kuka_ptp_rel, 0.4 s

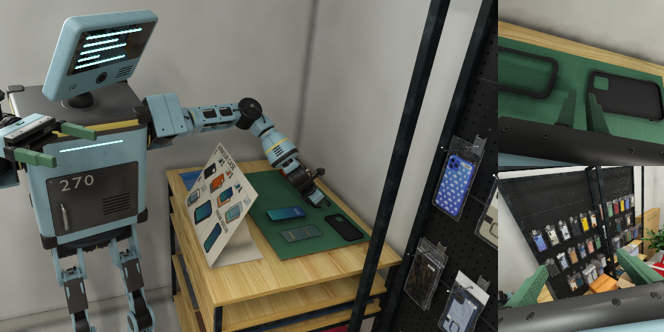R joints 83 32 -23 128 -124 75 34, 451 -103 567, 74 67 -7, 67 -74 -3, 110. L joints 50 95 -77 83 45 -46 -78, 281 815 57, 13 65 -75, 98 -20 0, 17. Torso joints 501. Base. Camera 1180 -206 884, -73 52 -45, 55 83 6

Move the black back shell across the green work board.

L: PTP_REL {A1 0.25, A2 -0.77, A3 0.43, A4 -1.25, A5 0.62, A6 -0.43, A7 -0.84}
